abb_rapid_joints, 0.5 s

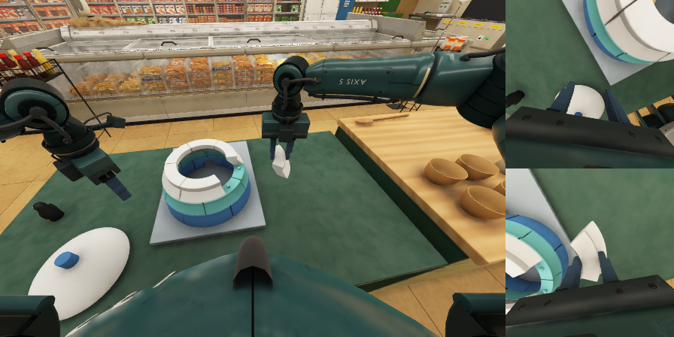R joints 105 24 -103 91 -77 83 66, 478 -78 158, 1 0 -100, -2 -100 0, 32. L joints 103 77 -96 123 -84 93 11, 358 324 157, 0 -1 -100, -58 -82 1, 54. Torso joints 371. Base. Head 0 46. Camera 110 0 480, 70 0 -72, 0 -100 0
T_ROB_R: MoveAbsJ [105.3,24.3,-103.2,91.4,-76.6,83.1,65.7], vmax, fine, tool0;
T_ROB_R: g_MoveTo 31.8;
T_ROB_L: MoveAbsJ [102.7,77.5,-95.9,123.4,-83.9,93.4,10.7], vmax, fine, tool0;
T_ROB_L: g_MoveTo 54.0;
Set_torso [370.6];
Set_base [0.0,0.0,0.0];
Set_head [0.0,45.8];

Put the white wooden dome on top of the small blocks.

T_ROB_R: MoveAbsJ [109.3,8.9,-99.8,85.4,-70.6,84.9,89.5], vmax, fine, tool0;
T_ROB_R: g_MoveTo 0.3;
T_ROB_L: MoveAbsJ [101.6,104.0,-98.6,135.1,-89.6,93.4,-14.5], vmax, fine, tool0;
Set_base [0.0,-0.1,0.0];
